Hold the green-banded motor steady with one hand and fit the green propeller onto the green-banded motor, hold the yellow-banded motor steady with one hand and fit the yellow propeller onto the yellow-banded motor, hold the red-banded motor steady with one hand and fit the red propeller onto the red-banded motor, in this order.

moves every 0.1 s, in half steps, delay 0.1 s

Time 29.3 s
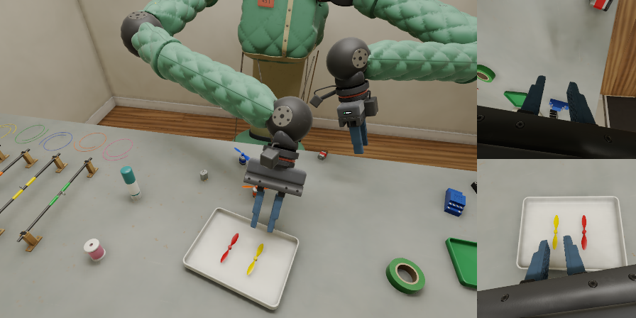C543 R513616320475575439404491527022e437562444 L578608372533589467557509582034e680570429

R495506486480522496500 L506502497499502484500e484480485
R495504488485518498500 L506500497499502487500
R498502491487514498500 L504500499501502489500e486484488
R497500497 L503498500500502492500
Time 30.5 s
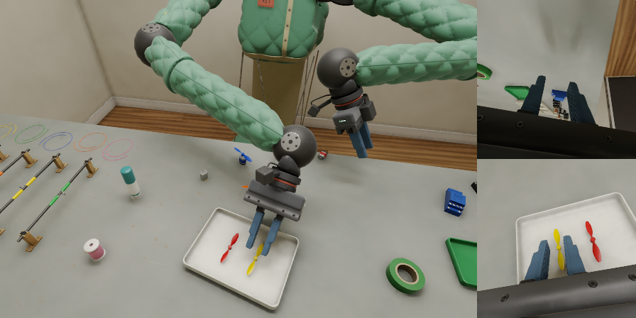C543 R510624312465565433411499546022e444569442 L581610371545583467560500580034e677564426

R496516498 L498496504
R499506501
hold
hold
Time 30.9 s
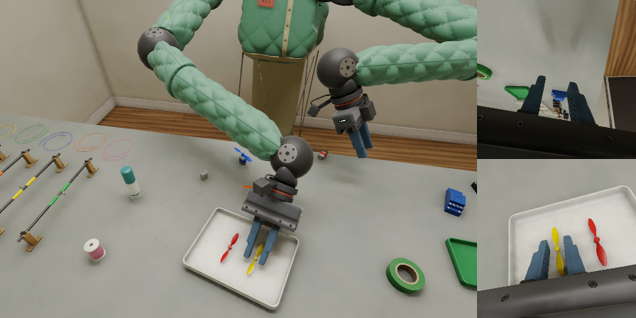C543 R509628311465565433411499546022e445572442 L581610371545583467560500580034e677564426

R499498501499500499491
hold
R498496504
hold
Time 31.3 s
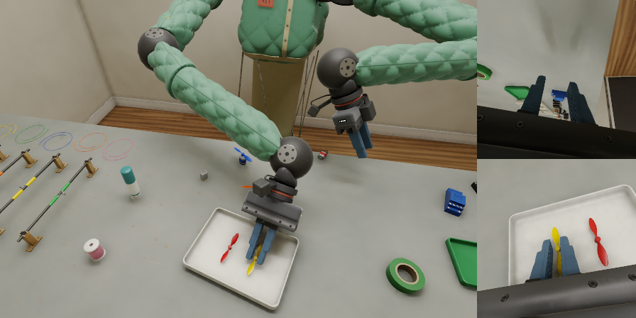C543 R509628311465565433411500546013e445572442 L581610371545583467560500580034e677564426

R500496503500500500487
hold
hold
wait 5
R497468503 L487494504e485494489
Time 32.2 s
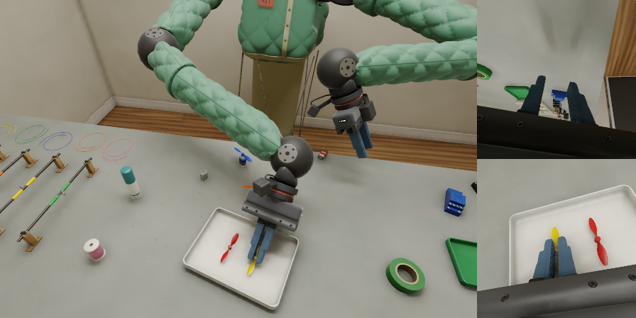C543 R509628311465565433411500546007e445572442 L581610371545583467560500580034e677564426

R495442507503496500500 L476492503e475484482
R491436519510486499500 L467490505e469474477
R483452535518472500500 L466492507e469470477
R473460551523460498500 L454492506499500501500e459464472
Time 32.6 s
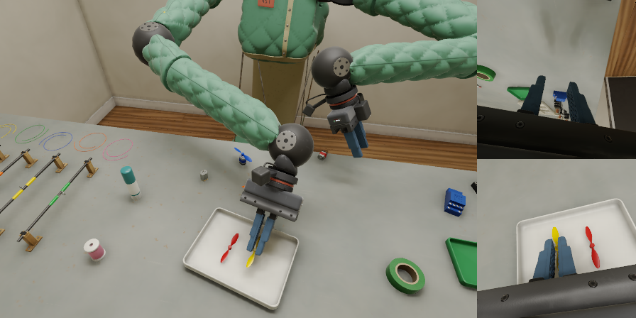C543 R509620312468567433409499542007e441567443 L577609371545583467560500580034e673560423

R470464565524452497500 L444494507e451464469
R460464582524444497500 L433496506e431458462
R456464594521438497500 L427500506e424448461
R448464606517434492500 L422506509
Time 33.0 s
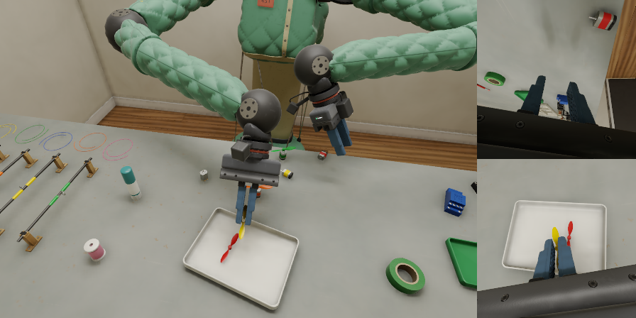C543 R503613325490578438401495510007e421561451 L566609372544583466560501580034e664551417

R448466612513432491500 L422508509
R448476612508434490500 L427514509
R451480609501434489500 L433516506500500500500
R455488600496440487500e448522553 L443518506e411404476
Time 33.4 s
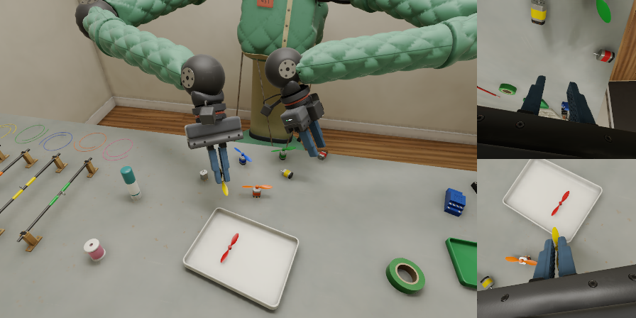C543 R492606347521583448407500463007e395559469 L550611373544583466560500580034e649547410

R459492591494444487500 L449516506e410392478
R466494579491452487500 L457508503
R470500565489458488500 L466514507
R478502550489462488500 L474512502
